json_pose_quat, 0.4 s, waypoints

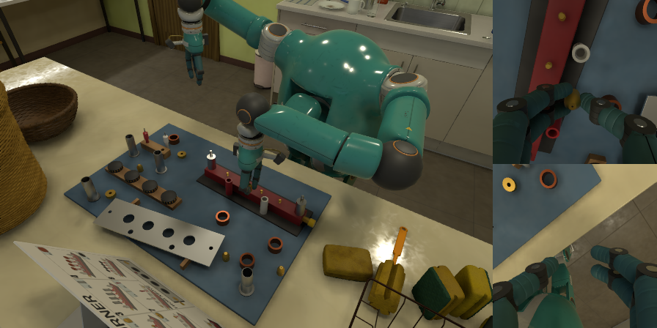R 323 -312 212, 0 0 -100, -32 -95 0, 34, tips 0 -27 146, 12 25 147, -12 25 147. L 447 89 95, 1 1 -100, 87 50 1, 6, tips 0 13 145, 12 -11 146, -12 -11 146. Base. Camera 833 493 683, -50 -54 -67, -75 66 2
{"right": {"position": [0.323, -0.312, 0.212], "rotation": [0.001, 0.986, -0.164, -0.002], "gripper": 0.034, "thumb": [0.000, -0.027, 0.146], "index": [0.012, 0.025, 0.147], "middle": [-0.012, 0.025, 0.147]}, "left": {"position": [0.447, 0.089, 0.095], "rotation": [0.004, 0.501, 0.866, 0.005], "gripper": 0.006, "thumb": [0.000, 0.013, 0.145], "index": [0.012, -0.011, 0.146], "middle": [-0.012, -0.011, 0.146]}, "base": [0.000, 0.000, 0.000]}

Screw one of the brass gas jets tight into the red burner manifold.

{"right": {"position": [0.322, -0.312, 0.212], "gripper": 0.035}, "left": {"position": [0.422, 0.047, 0.095], "rotation": [0.005, 0.308, 0.951, 0.004], "gripper": 0.000, "thumb": [0.000, 0.002, 0.140], "index": [0.012, -0.003, 0.143], "middle": [-0.012, -0.002, 0.143]}}
